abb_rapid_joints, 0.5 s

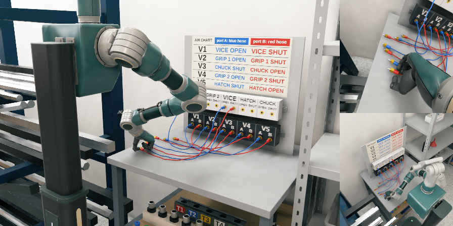R joints 57 13 -115 99 9 -78 136, 410 107 4, 7 28 -96, 96 -27 -1, 11, tips 18 29 106, 17 66 108, 6 44 74, -10 40 66, -21 39 60. Torso joints 867. Base. Camera -649 -842 562, 78 57 -26, 59 -80 0
MoveAbsJ [56.9,12.5,-114.7,99.5,9.4,-78.1,135.6], vmax, fine, tool0;
g_MoveTo 11.2;
Set_thumb [17.6,28.5,106.3];
Set_index [17.4,66.0,107.7];
Set_middle [6.2,43.5,73.9];
Set_ring [-9.7,39.8,65.7];
Set_little [-21.4,38.8,59.7];
Set_torso [866.7];
Set_base [0.0,0.0,0.0];

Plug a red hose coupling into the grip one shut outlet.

MoveAbsJ [56.7,13.2,-115.9,100.2,7.5,-75.1,133.4], vmax, fine, tool0;
g_MoveTo 11.5;
Set_index [17.3,65.6,107.7];
Set_middle [6.2,43.6,74.1];
Set_ring [-9.8,39.8,65.6];
Set_little [-21.6,38.8,59.4];
